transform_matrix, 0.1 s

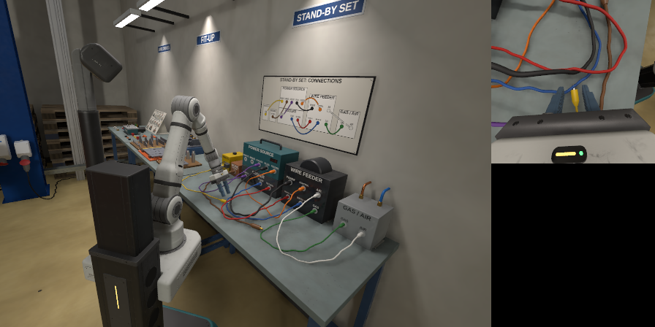R 451 -131 64, -15 -46 -88, -94 34 -1, 35. Base. Camera -637 -457 616, 93 19 -31, 23 -97 7
matrix: -0.301 -0.942 -0.150 0.451 -0.823 0.336 -0.458 -0.131 0.481 -0.014 -0.876 0.064; gripper: 0.035
base: 0.000 0.000 0.000

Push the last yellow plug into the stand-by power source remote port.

matrix: -0.293 -0.945 -0.147 0.452 -0.832 0.328 -0.448 -0.129 0.471 -0.009 -0.882 0.060
